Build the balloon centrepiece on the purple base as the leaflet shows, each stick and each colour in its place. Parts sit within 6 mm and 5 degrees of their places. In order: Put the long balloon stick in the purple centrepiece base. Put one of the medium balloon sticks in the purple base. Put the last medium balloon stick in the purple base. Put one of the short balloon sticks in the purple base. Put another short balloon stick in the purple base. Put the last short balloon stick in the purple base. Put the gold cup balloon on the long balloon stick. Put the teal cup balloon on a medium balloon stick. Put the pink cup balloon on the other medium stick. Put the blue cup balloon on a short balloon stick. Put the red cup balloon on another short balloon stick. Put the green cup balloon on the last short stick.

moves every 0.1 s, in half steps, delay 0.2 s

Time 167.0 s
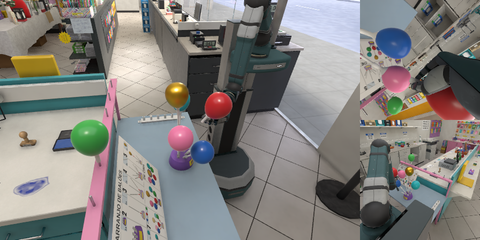C537 R532623411408502460539527412001t515535625i516559626m506544569e577523469

R527598544490500513500
R519598542490500513500
R505592534494502510500
R493582526496504507500
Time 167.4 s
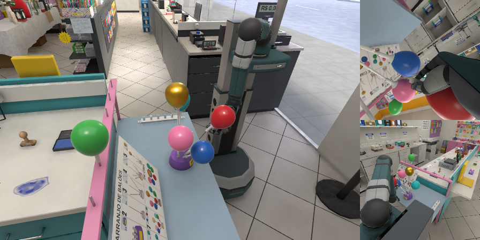C537 R539644420409490459538525411001t515535625i516559626m506544569e573550460

R483562516497504505500
R481542505499504502500
R487522499
hold
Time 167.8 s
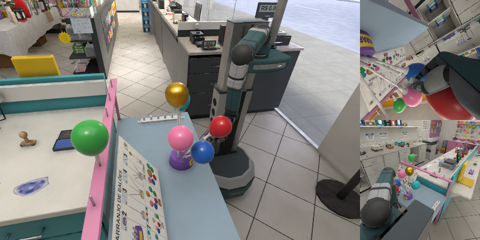C537 R538662426409482462533523409001t515535625i516559626m506544569e570574461

R499500502
hold
hold
R500500500499500495500
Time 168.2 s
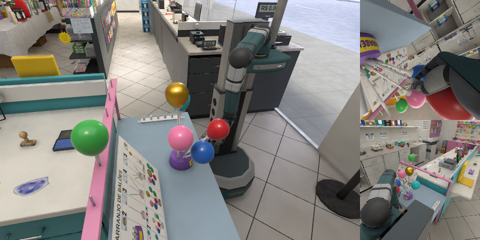C537 R537664426409482463533523408001t515535625i516559626m506544569e569574461

R499502502498500492500
R498502503499500490500
R499500502499500490500
R497502501499500495500
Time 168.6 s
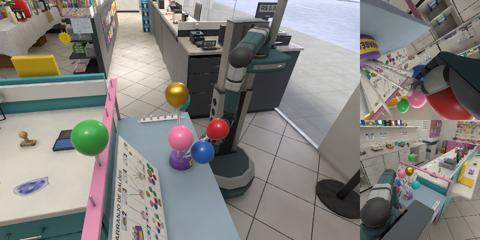C537 R537664426408486463533521408001t515535625i516559626m506544569e569573461

R497504501
R497504501
R496504500500500500500
R496506500
